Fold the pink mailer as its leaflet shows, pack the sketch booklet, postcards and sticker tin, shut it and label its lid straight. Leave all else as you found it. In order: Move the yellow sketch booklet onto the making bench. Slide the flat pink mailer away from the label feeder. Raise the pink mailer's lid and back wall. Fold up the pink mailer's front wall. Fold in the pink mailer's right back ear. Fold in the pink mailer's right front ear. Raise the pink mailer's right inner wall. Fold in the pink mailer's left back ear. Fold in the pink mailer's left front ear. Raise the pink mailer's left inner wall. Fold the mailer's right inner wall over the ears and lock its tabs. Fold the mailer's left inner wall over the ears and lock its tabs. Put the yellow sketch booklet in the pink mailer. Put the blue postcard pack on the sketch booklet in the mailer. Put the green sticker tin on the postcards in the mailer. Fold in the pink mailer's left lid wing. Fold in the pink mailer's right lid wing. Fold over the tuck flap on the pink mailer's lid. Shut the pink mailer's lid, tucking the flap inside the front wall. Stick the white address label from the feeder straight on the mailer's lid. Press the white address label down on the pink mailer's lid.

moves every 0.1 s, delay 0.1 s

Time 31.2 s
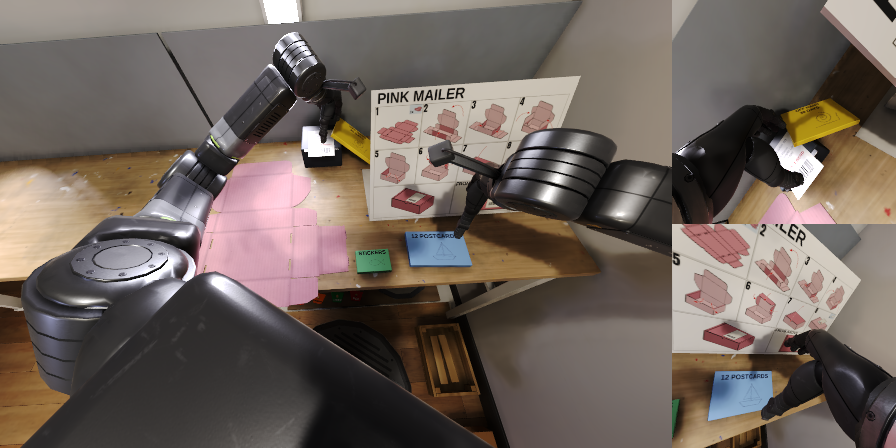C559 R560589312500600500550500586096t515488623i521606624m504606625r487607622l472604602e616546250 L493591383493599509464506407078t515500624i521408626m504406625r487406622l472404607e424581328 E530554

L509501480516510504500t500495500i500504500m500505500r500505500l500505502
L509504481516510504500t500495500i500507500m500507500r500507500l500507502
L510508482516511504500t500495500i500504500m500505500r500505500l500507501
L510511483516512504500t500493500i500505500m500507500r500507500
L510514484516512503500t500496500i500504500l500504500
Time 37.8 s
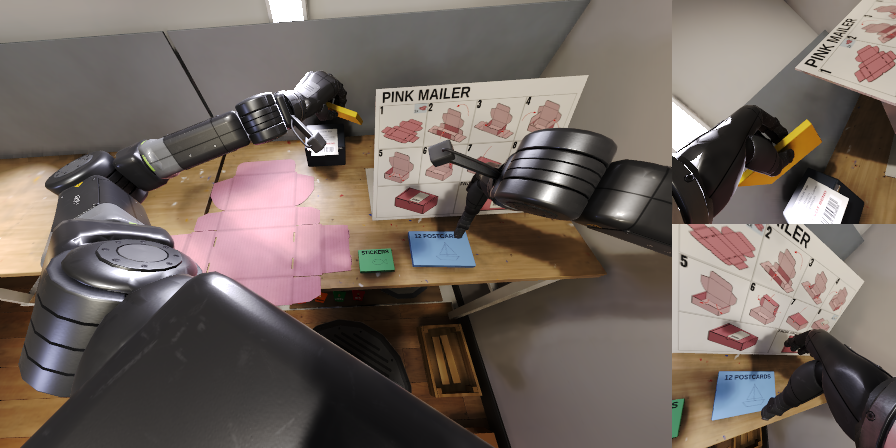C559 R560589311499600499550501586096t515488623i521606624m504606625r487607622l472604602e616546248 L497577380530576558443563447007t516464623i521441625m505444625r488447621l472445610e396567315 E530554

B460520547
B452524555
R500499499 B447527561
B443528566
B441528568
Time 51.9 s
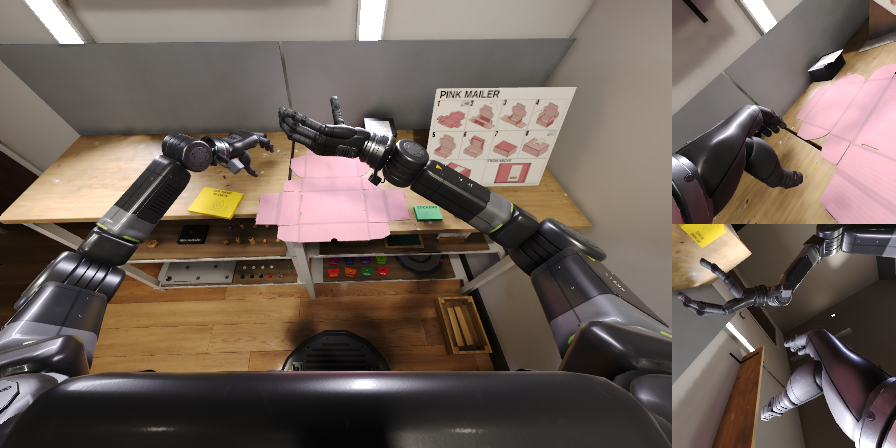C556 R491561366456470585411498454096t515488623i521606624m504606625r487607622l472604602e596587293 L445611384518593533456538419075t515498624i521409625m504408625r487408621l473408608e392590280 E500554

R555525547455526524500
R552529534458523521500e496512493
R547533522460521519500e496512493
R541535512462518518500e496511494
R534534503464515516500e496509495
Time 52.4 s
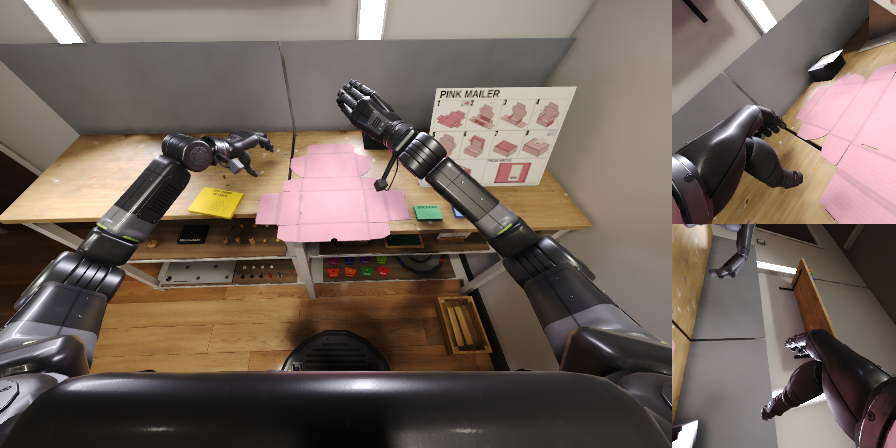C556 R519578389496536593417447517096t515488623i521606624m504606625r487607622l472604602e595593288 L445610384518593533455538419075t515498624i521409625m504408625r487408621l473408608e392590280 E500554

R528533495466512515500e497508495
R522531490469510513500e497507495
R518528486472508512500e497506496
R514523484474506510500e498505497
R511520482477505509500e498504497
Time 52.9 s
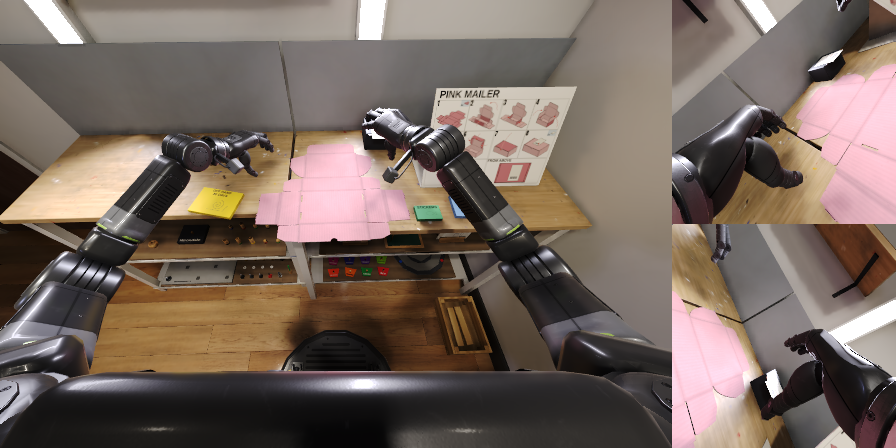C556 R531595387498578562437450560096t515488623i521606624m504606625r487607622l472604602e594597286 L445610384518593533455538419075t515498624i521409625m504408625r487408621l473408608e391589280 E500554

R507515482480503507500e498503498
R505512484484502506500e499503498
R504509486487502505500e499502499
R503506489490501504500e499502499
R502502492494500502500
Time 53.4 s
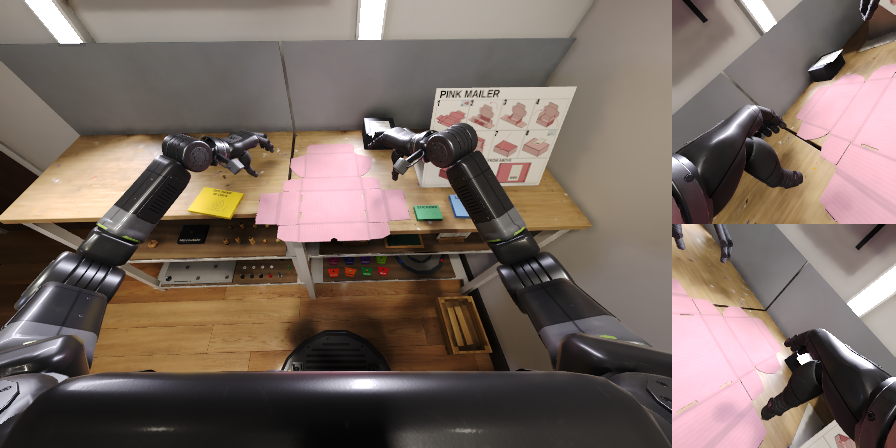C556 R535606376488595529448469580096t515488623i521606624m504606625r487607622l472604602e594599284 L445611384518593533455537419075t515498624i521409625m504408625r487408621l473408608e392590280 E500554

R501501496497500501500
hold
hold
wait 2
R500498499
R500497498
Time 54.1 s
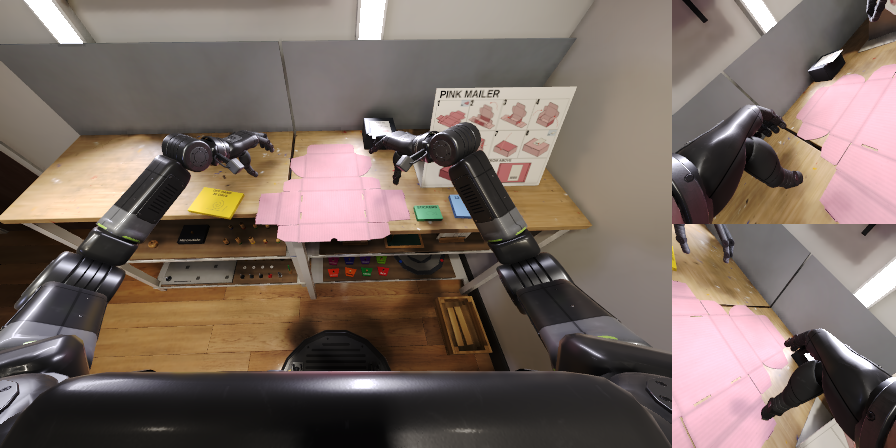C556 R536607374485596523449472582096t515488623i521606624m504606625r487607622l472604602e594599284 L445610384518593533455538419075t515498624i521409625m504408625r487408621l473408608e392590280 E500554

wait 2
R501499499
hold
R502500501 L501500500
R508504517503500502500 L507509509501499499500
R514508535506500504500 L514520519503499499500
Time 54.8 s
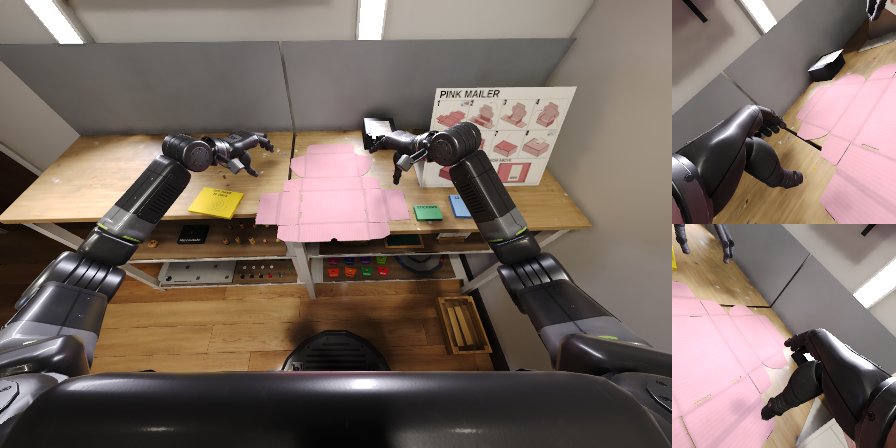C556 R536607375485596524449472581096t515488623i521606624m504606625r487607622l472604602e594599284 L445611385518593533456538419075t515498624i521409625m504408625r487408621l473408608e392590280 E500554

R518516546508500505500 L513530522503499499500
R518521547508500505500 L507534518
R513527538506501503500 L501533511
R506530526 L500528506
R502535516 L499517503
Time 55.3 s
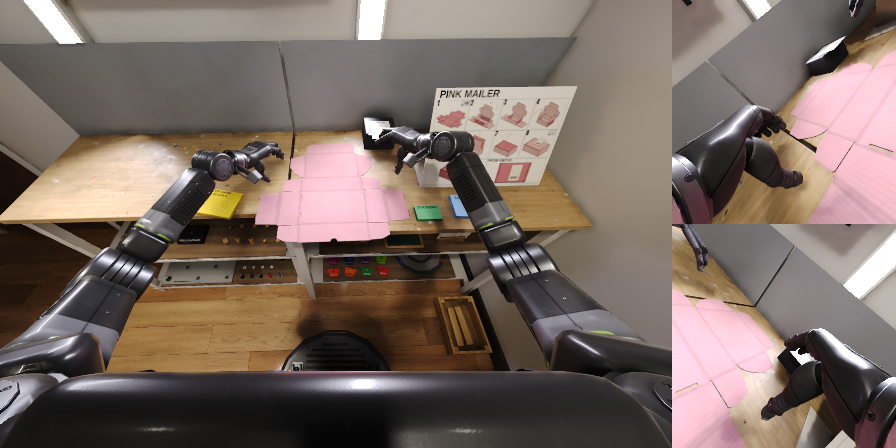C556 R543617396479592534452460578096t515488623i521606624m504606625r487607622l472604602e588598288 L449627393519592536457540419075t515498624i521408625m504408625r487408621l473408608e400595284 E500554

R501535510501500500500
R500524505
R500510501 L500498499
hold
hold
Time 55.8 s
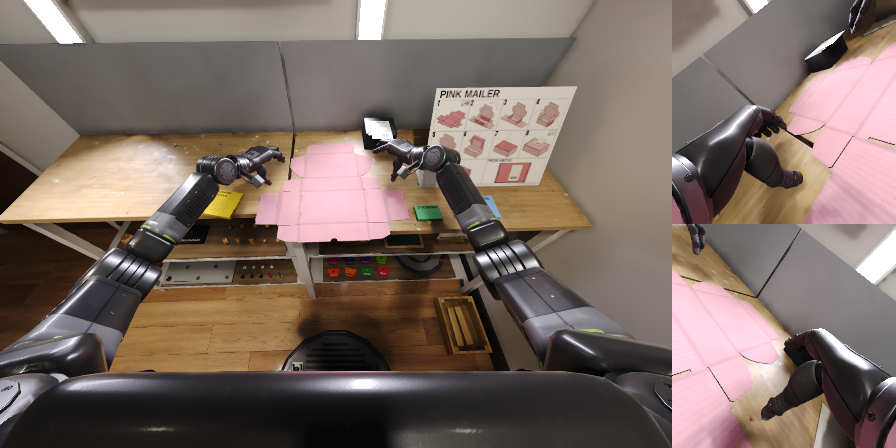C556 R543629400479591534452460578096t515488623i521606624m504606625r487607622l472604602e583599290 L449630394519591536457541419075t515498624i521409625m504408625r487408621l473408608e402596285 E500554

hold
R500505498 L500505497
R500511496 L500512496
R500514495 L501515495
R501512494 L501512495
R501508494 L501508493
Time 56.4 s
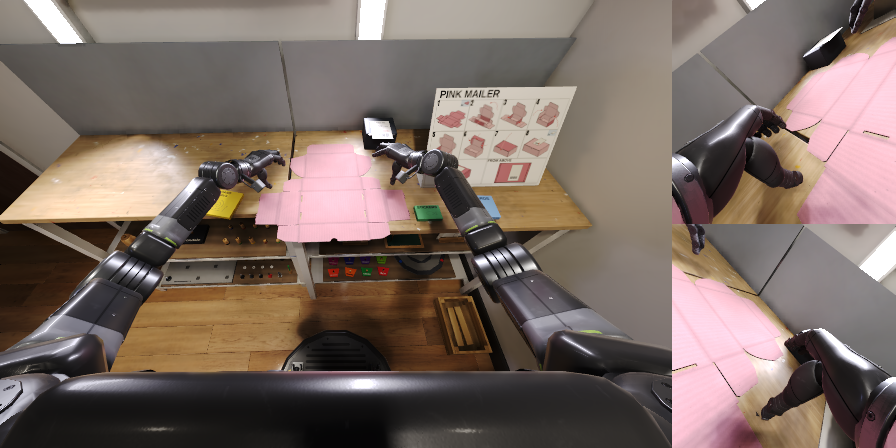C556 R543632400479591534452460578096t515488623i521606624m504606625r487607622l472604602e583601289 L449633393519591536457541419075t515498624i521408625m504408625r487408621l473408608e403597284 E500554

R501504492 L501504491
R501502484 L501502483
R501502475 L501502475
R501502468 L501502468t501504500
R501502465t502497499 L501502465
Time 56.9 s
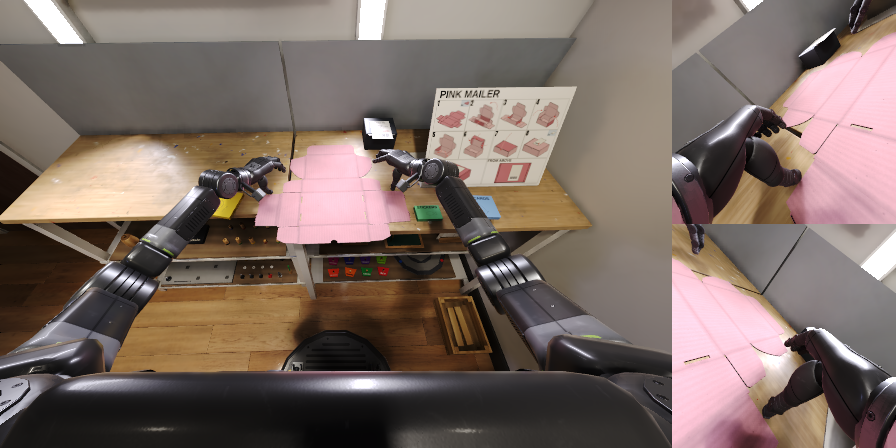C556 R544635394479591535452459578096t514490624i521606624m504606625r487607622l472604602e586604284 L449636387519591536457541419072t514495624i521409625m504408625r487408621l473408608e400600279 E500554

R501502466t502496499 L501501468t502506500
R501501471 L501501474
R501499482t502495499 L501498485t502507500
R500495493 L501494495
R500488501 L502486499t501505499
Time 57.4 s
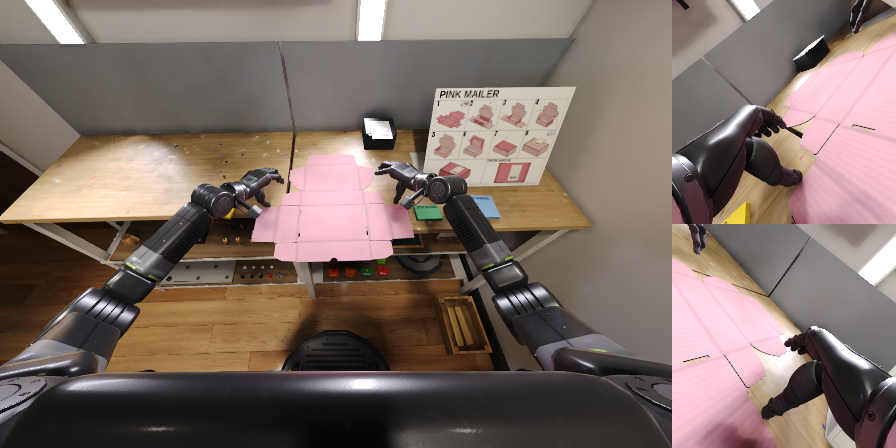C556 R544635380479591535452460578096t515488623i521606624m504606625r487607622l472604602e593609273 L449636374519591536457541419074t515497625i521409625m504408625r487408621l473408608e394602269 E500554

R499483503t500501500 L505479496500498500500t500500499
R498486496498497499500t499502501 L515475481500492500500t499497500
R498492487496495498500 L525475465500486500500
R498497478495493496500 L531479454500483500500
R499501472493491495500 L531485451501483500500
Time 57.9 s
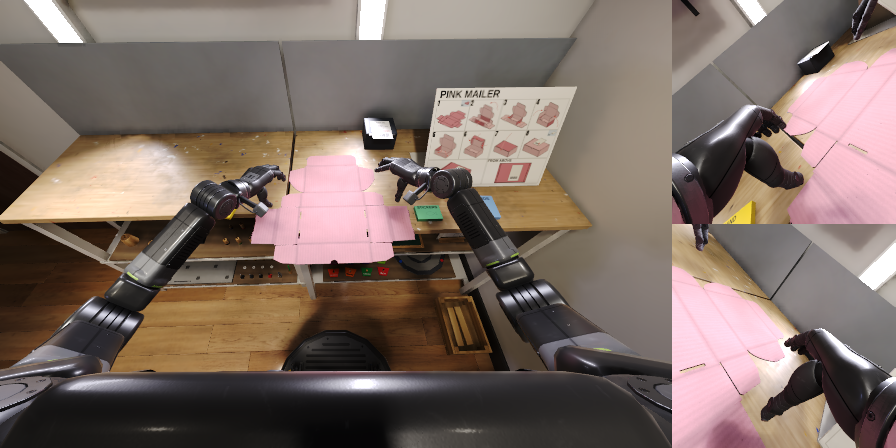C556 R543630378479593531449462577096t515487623i521606624m504606625r487607622l472604602e595607273 L455627367515592537465540415076t515499624i521409625m504408625r487408621l473408608e397607264 E500554

R500503468492488494500 L530494449503486499500
R502501467491486492500 L529500448505488499500
R503497470491486491500 L529504446506490499500
R503494475491486491500 L529505446508491499500
R500492484491485491500 L528507447510493499500
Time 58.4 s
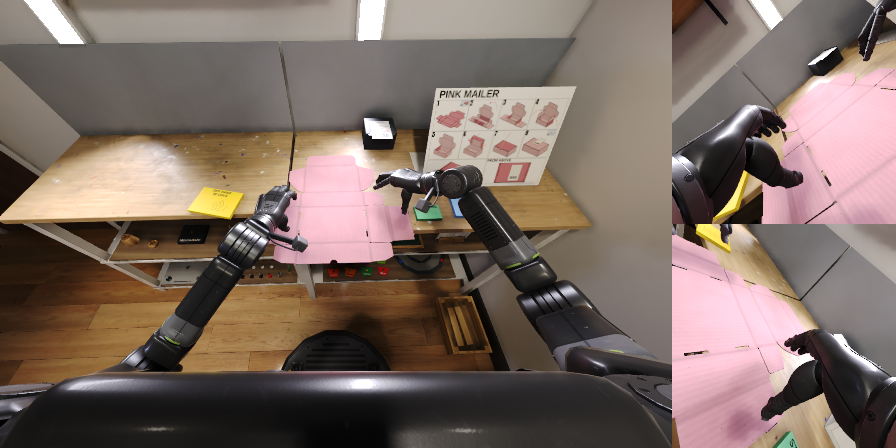C556 R543631364485597516432478570096t515488623i521606624m504606625r487607622l472604602e602603272 L468623345508589545485545412075t515498625i521408625m504408625r487408621l473408608e414622244 E500554

R495490494492485490500 L526508450511494499500e531505434
R487489504493486490500 L521508458510495500500e523498442
R479491511493486490500 L516507467508497500500e518494452
R473493515494486490500 L508505481e511495471
R470496517495485489500 Le504497489
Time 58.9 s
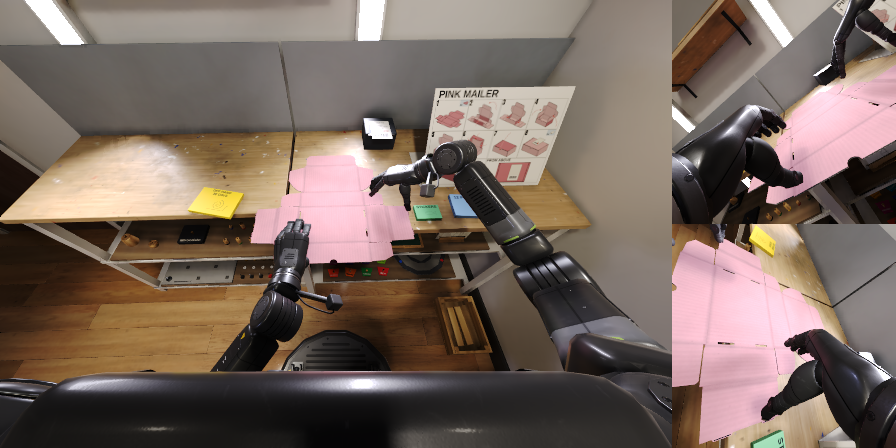C556 R540626360501600500413501550096t515488623i521606624m504606625r487607622l472604602e598595285 L481627320503580560496561420075t515498625i521408625m504408625r487408621l473408608e427625215 E500554

R470498517496485489500 L499500500500500500500
R471499516496486490500
R474501513497488491500 L500500500
R479501510498490493500
R488500505500494496500
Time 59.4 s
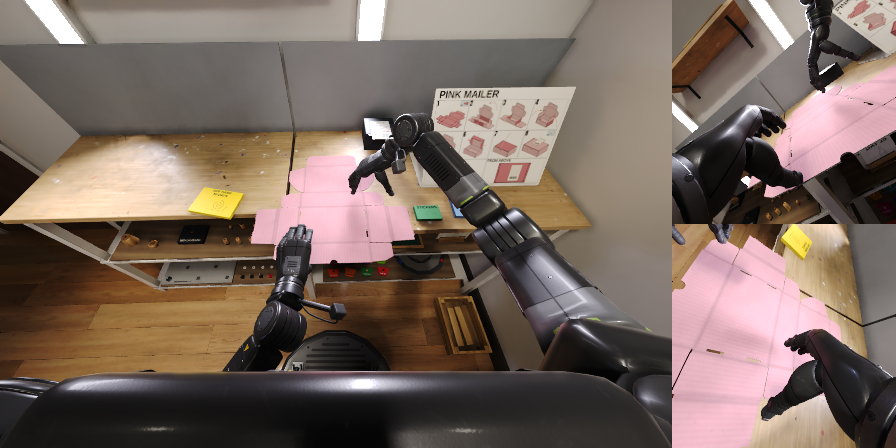C556 R528626367518598494406519528096t515488623i521606624m504606625r487607622l472604602e579586302 L482628318503579561496561421075t515498625i521408625m504408625r487408621l473408608e429624211 E500554

hold
L500499500
hold
R500500500500500500500
hold
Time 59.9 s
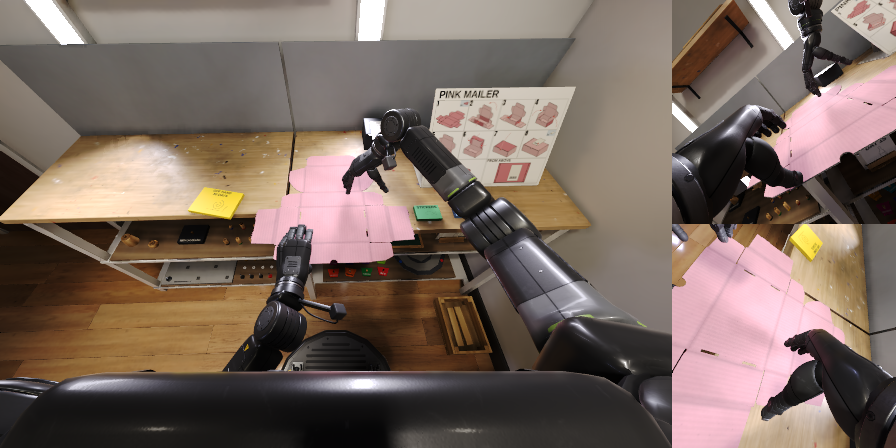C556 R524626369524597495405524521096t515488623i521606624m504606625r487607622l472604602e575584304 L482628318503579561496561421075t515498625i521408625m504408625r487408621l473408608e429624211 E500554

hold
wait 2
R499500501 L500500500
hold
L499500500
hold
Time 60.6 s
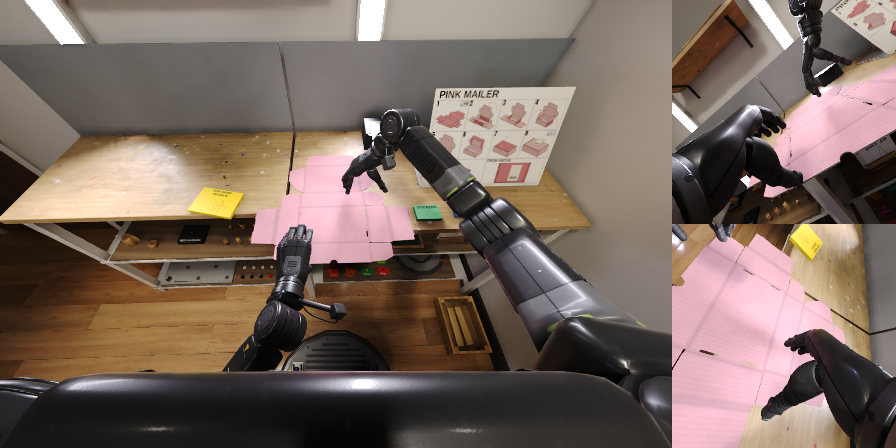C556 R524626369524597495405524521096t515488623i521606624m504606625r487607622l472604602e575584305 L482628318503579561496561421075t515498625i521408625m504408625r487408621l473408608e429624211 E500554

L500500500
hold
Rt505503501i500503499
Rt534524502i501513494m500508499r500503499
Rt557555489i503522488m500522495r499512496l498504497
Rt553580469i505532477m500535486r497525488l494507495
Rt517588454i504526479m500532484r496528484l491513489
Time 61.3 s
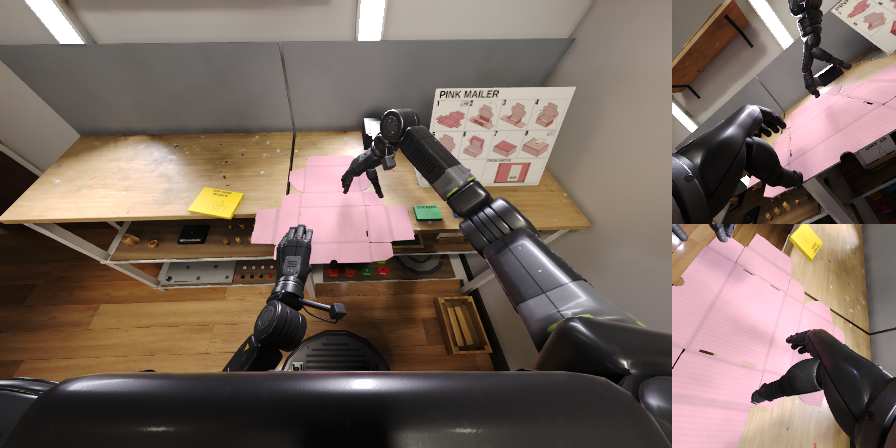C556 R524626369524597495405524521092t549509624i522617619m504616624r487611620l472605602e575584305 L482628318503579561496561421075t515498625i521408625m504408625r487408621l473408608e429624211 E500554

Rt488565462i503515486m501520486r497520486l490516486
Rm501510491r498510491l494511489
Rt485513494i501503496m500507493r499506494
Rt491505498i500502497r499506493l499503496
Rt494503499i500501498m500503497l498505494 Le495501504
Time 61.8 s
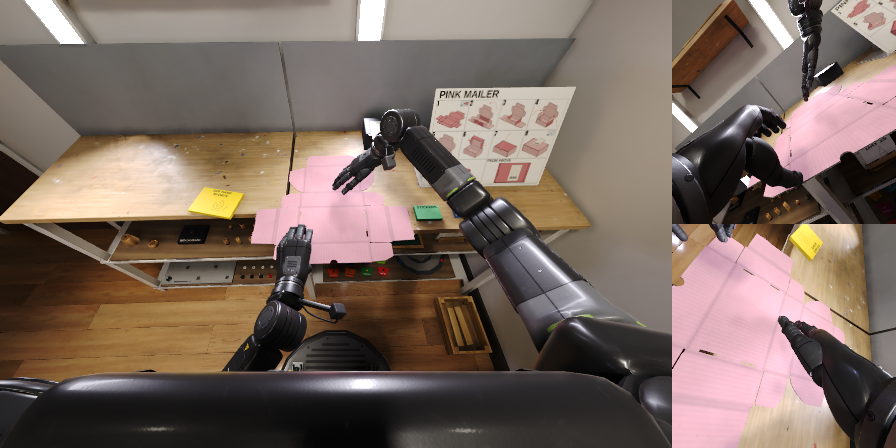C556 R524626369524597495405524521031t561600576i527642599m505650605r483641602l462618591e575584305 L482628318503579561496561421075t515498625i521408625m504408625r487408621l473408608e429624211 E500554

Rt497502499 Le488501511
Rr500501499 Le482500516
R497504502500498498500 L499501498503498500500e486498508
R491514506499493495500l500499500 L499504492510496500500e496496488
R490523508499491494500t501500499 L501508488514495500500e504494475
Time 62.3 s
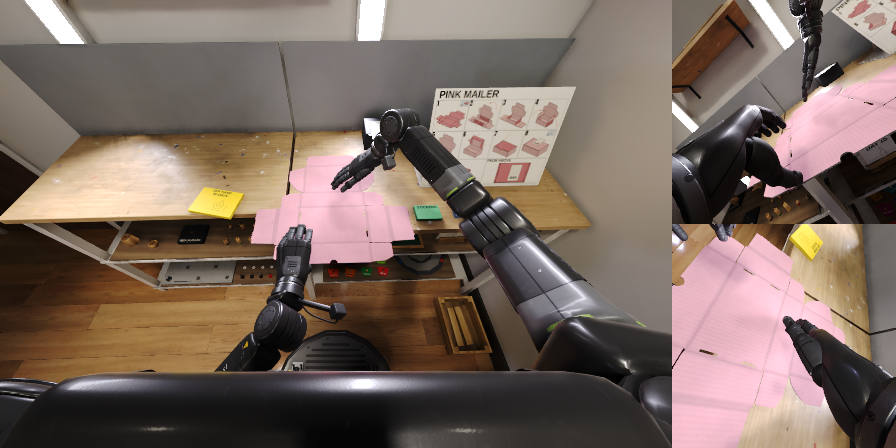C556 R524627370525597495405525520029t556604575i527643597m504653602r483645597l460622587e574584305 L481628318502578562497562422075t515498625i521408625m504408625r487408621l473408608e424624215 E500554

R495525505499493496500 L502511487515496500500e502494480
R502524501t499500500l499503496 L503513490515497500500e495496493
R507522499t499500500l499504495 L503515494513499500500
R508516499 L502514499510500500500
R506510499 L501514503507500500500
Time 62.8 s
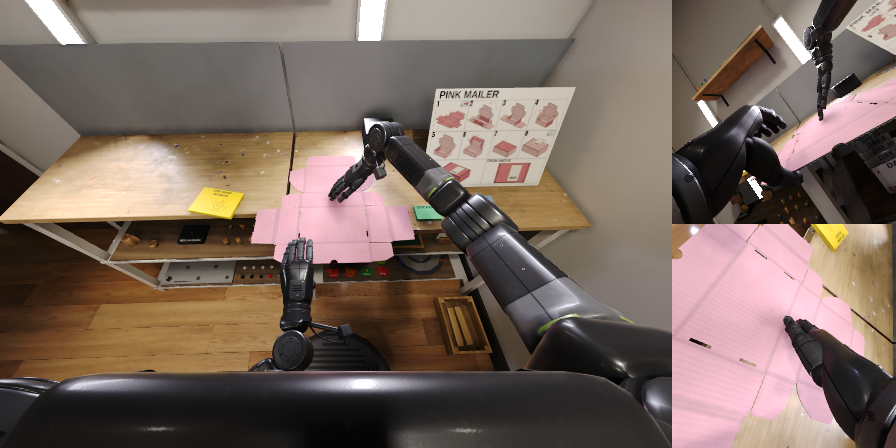C556 R522638372530595496405530511030t555604574i527643597m505655600r483645597l460620589e566584307 L482633314498561580501580439075t515498625i521408625m504408625r487408621l473408608e423622209 E500554

R503507499m499497504 L501511507504500500500
Rm499494508 L500505513502500500500
Rm499493509 L500501518
L500499522
L500494520498500500500
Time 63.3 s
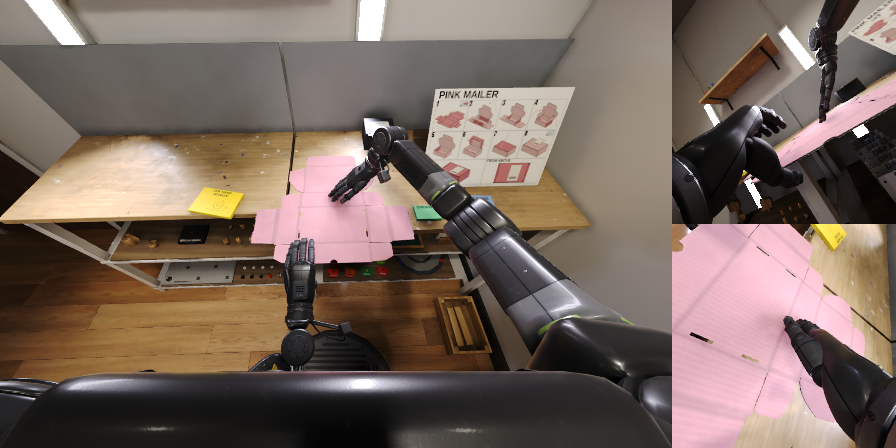C556 R524640372528596497405528511032t555604574i527643597m505658596r483645597l460620588e568585306 L483638317498554584501584446075t515498625i521408625m504408625r487408621l473408608e423624215 E500554

Rm498493509 L499482514496500500500
Rm498492509 L499470509492501500500
Rm498492510 L499462509489503500500t500499500
Rm498491511 L500459512488505500500e503504514
Rm498490512 L500459516488508500500t500498500e494505533
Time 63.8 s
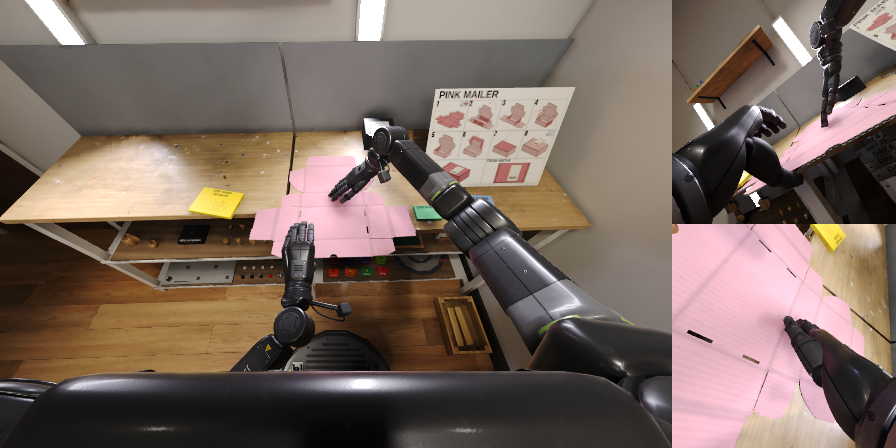C556 R523640372527596497404527511031t555604574i527643597m504657597r483645597l460621588e568586306 L482628325500563578500578437077t515500624i521408625m504408625r487408621l473408608e427625216 E500554

Rm499490511 L501462520488508501500e491505549
Rm499490511 L501464523488507501500t499497500
Ri500500501m499490511 L501466526488505501500
Rm499488513 L501468529487503501500e511497567
Rm499487514 L501470533487501502500e511490574
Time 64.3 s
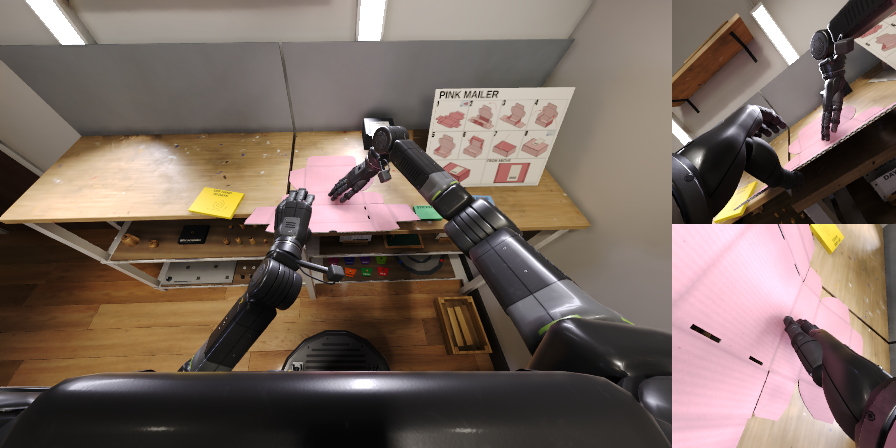C556 R523639372526596498404526511031t555604574i527644597m504656598r483645597l460621588e568586306 L483609334507577563492564423076t516499624i521408625m504408625r487408621l473408608e426627240 E500554

Ri500498502m499486514l500502497 L501472538486501502500e504478581
Ri500497503m499486514 L500478531490500501500t499497501e500478561
Ri500498502m499485514 L499493509497500500500t500496501e499493516
Ri500501498m499485514 L500512483506500499500e495512467
Ri500502497 L500528464515499498500e484520430
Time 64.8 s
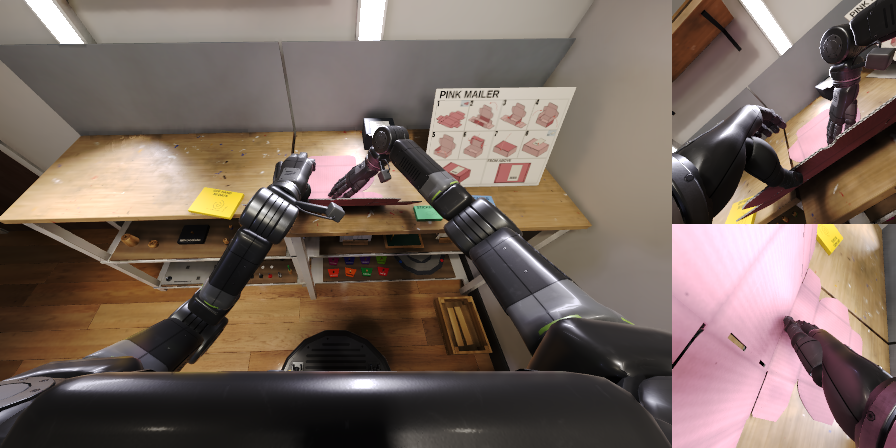C556 R523639372526597498404526511029t555604574i527641599m505655600r483645597l461621588e568586305 L483599347506587548490549413076t515499625i521408625m504408625r487408621l473408608e429620268 E500554

L499538455517498498500e478516413
Ri500501499m498485514 L499543454513497499500t500498500e482507415
Rm498485515 L499542457506497500500e488499428
L496540458498497500500e492495442
Rm499484515 L495530466494497500500t500501500e494494459
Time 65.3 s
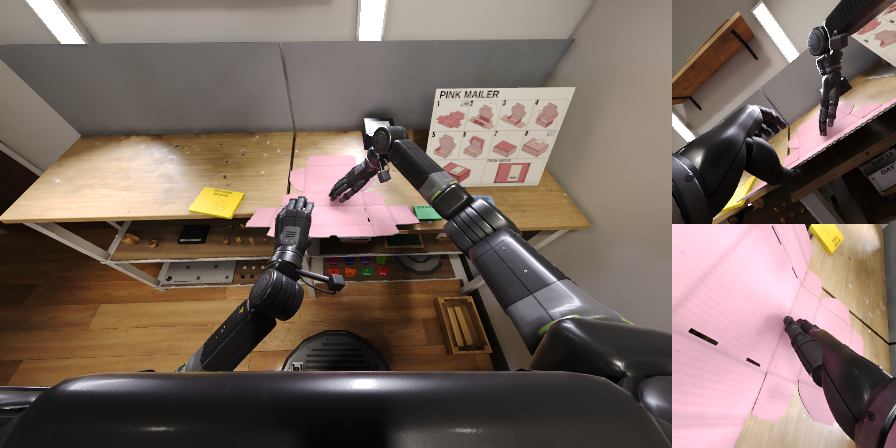C556 R523639372526596498404526511030t555604574i527644596m504654601r483645597l461621588e568586306 L483616328505575565494566425073t515496625i521408625m504408625r487408621l473408608e422626232 E500554

Rm499485515 L496516482t500502500
L499504496
R505507500
Rm500485514
Rm499486513
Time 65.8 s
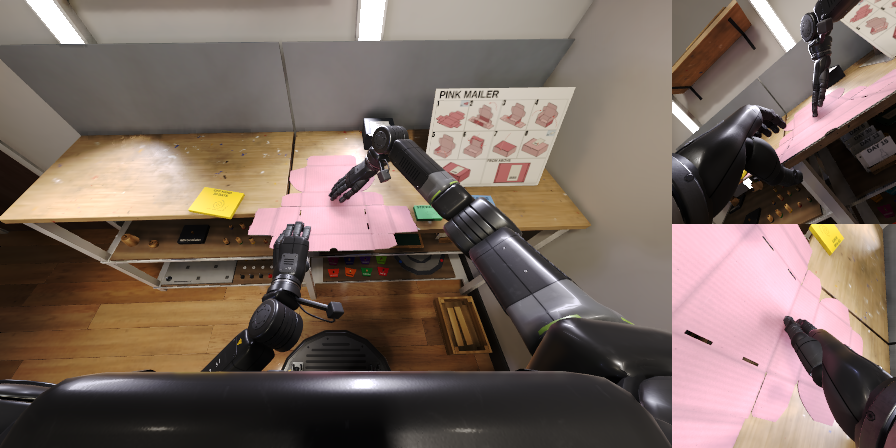C556 R523639372526597498404526511030t555604574i527644597m504654602r483645597l461621588e568586306 L481624318504579562496562421074t515497625i521408625m504408625r487408621l473408608e420624221 E500554

Rm499486513
Rm499485514
L501500502
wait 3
R499498499m499484514 L499499502
R494489500 L498498503499500501500
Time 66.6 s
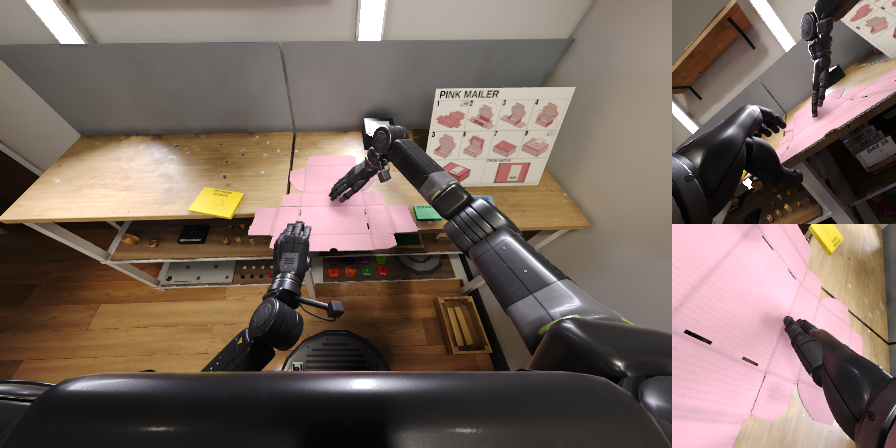C556 R523639372526597498404526511030t555604574i527644597m505654602r483645597l461621588e568585306 L481624319504579562496562421074t515497625i521408625m504408625r487408621l473408608e420624221 E500554

R493479501m499486512 L496497503498501501500
R496472498499502496500m500491507 L494496503497502500500
R503470484500507500500m500505497 L492495504497502500500
R511474468501514503500m501511491 L492494505496502500500
R511484455501518506500m501511490 L490493516492504501500
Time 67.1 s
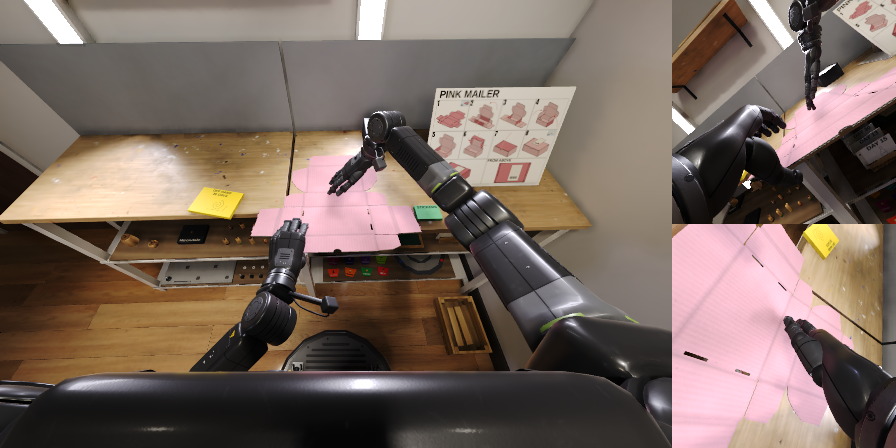C556 R521629370529596496406529514022t555604574i527644597m504639615r483645597l461621588e570583306 L479623320504581559494559419074t515497625i521408625m504408625r487408621l473408608e417623223 E500554

R503493449502519508500m501508492 L487492530487507502500
R496500446502519509500m500505494 L484490545483508502500e481489572
R493503446503519509500 L483488553481507503500t500501500e487483580
R492504450503518508500 L485485557482504503500e497480578
R491505455503517507500 L488483556484502502500
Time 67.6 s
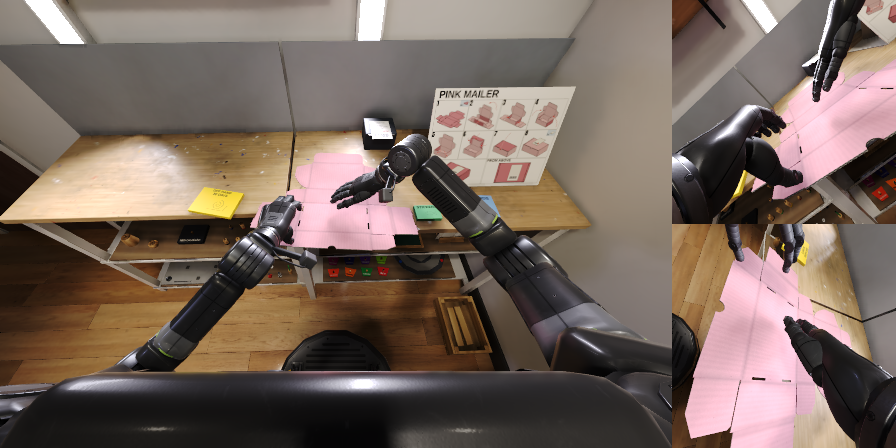C556 R521626345514599493412516545029t555604574i527644597m504652602r483645597l461621588e590598289 L472620336506592538484539409075t515498625i521408625m504408625r487408621l473408608e409620251 E500554

R490510465503516505500 L491482554486500502500
R489518472503516504500 L492483555487500502500
R489526485502511503500 L495487556489499502500
R490531494501506502500l500499500 L496491559490496501500
R495531499501502501500 L497495560492492501500
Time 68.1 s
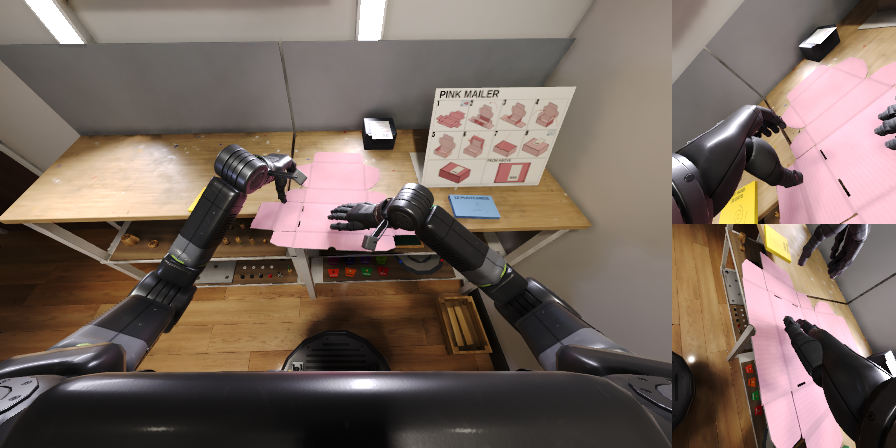C556 R516632329504600497426505567029t555604574i527644597m504653602r483645597l461621588e593608273 L467613361503599515482516403075t515498625i521408625m504408625r487408621l473408608e416607283 E500554

R499527497 L497497560493489501500
R503524495l499504495 L497498554495488501500
R505522494 L498498544496488501500
R505521495m500499502 L498499527498491501500
R504522496m500499502
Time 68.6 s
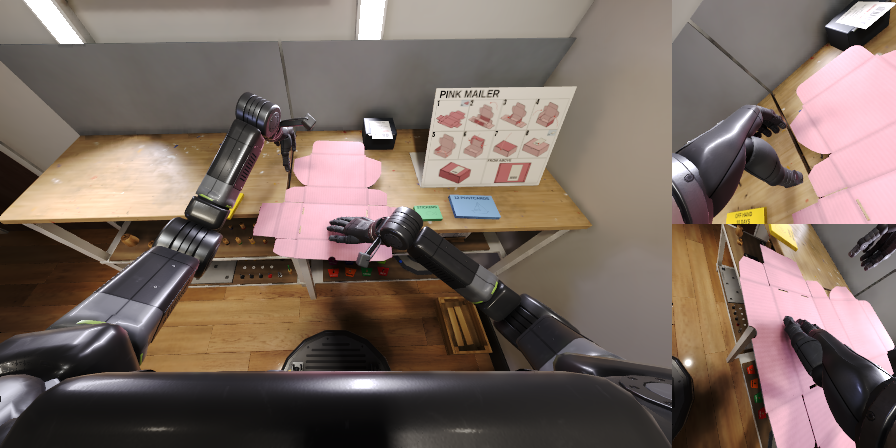C556 R515647328502600498428502569031t555604574i527644596m504656598r483645597l461620589e593612266 L465611391500600500498500400075t515498625i521408625m504408625r487408621l473408608e431591302 E500554

R503520497
Rm500495507
R501513498m500494509
Rm500493510r500495506 L499501502
Ri500495506m500491512r499495507
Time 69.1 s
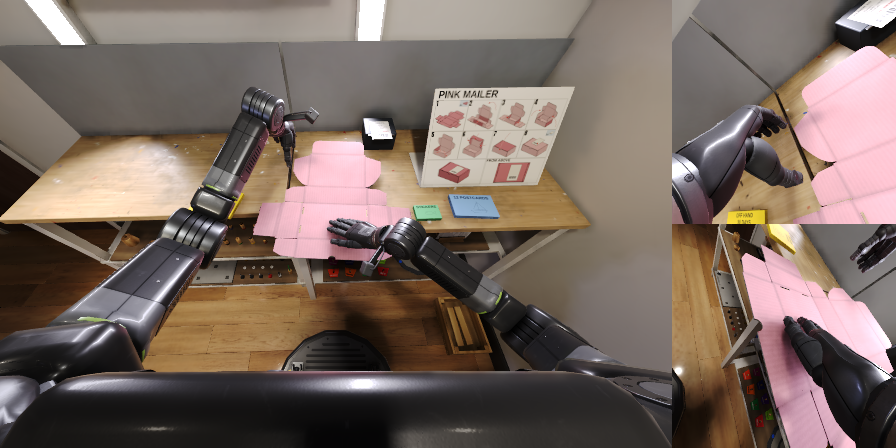C556 R515650328498600504428496569035t555604574i527648591m504660592r482649592l461621588e595613263 L465611394500600500502500400075t515498625i521408625m504408625r487408621l473408608e432590304 E500554

Ri500494507m501487516r499494507 L501504507500501500500
Ri500494507m501486516r500493508 L506514522500504500500
Ri500494507m501486516r500492509 L509524534500505499500
Ri500494507m501486516 L510531536500505499500
Ri500494507m501487514r500493508 L508534529501504500500
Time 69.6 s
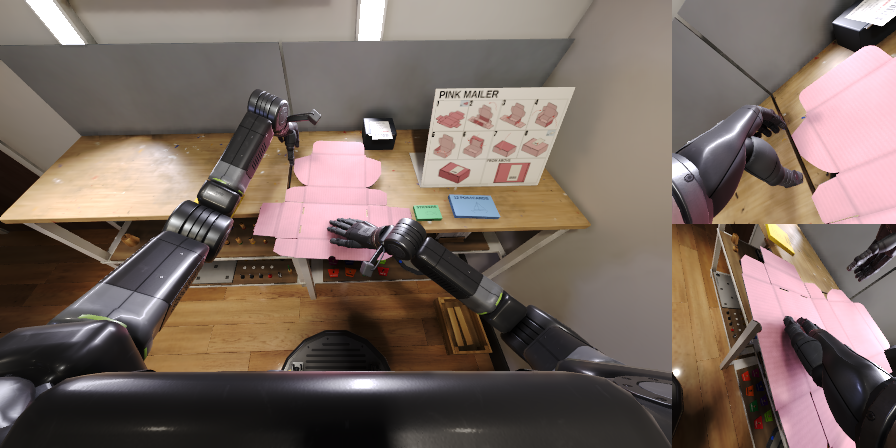C556 R515649328497600505428495569033t555604574i527646594m504658595r482647595l461621588e595613263 L467616402500600500498500400075t515499625i521408625m504408625r487408621l473408608e437585307 E500554

Ri500494507m501486515r500492508 L504536517
Ri500494508m501486515r500492508 L501534506500501500500
Ri500493508m501486515r500492508 L499525497499500500500
Ri500493508m501485516r500492508 L499513491498500500500
Ri501494506m501485516r500492509 L498503485498500500500
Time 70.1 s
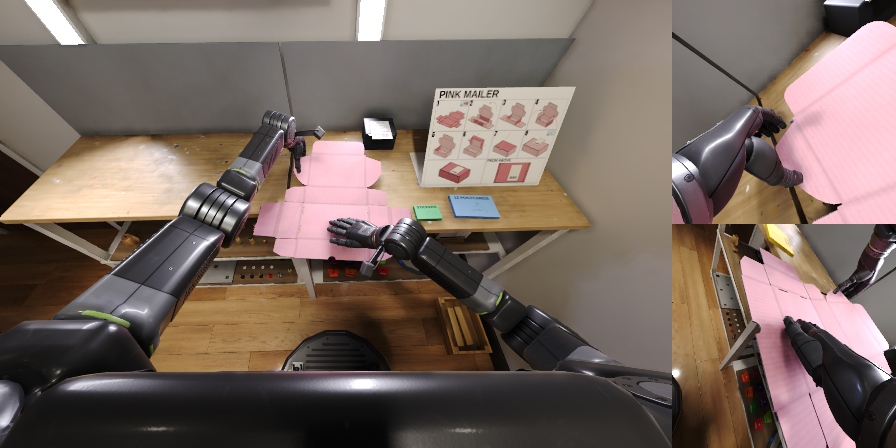C556 R515649328497600505428494569032t555604574i527644596m504657597r482645596l461621588e595613263 L469632409500600499494499400075t515499625i521408625m504408625r487408621l473408608e446580310 E500554

Ri501494506m501484516 L498493483
Rm501483517 L498483484499500500500
Ri500494507m501483517l500499500 L499475485
Rm501483517 L500472484
Rm501482518 L499470481i500507501e483505495
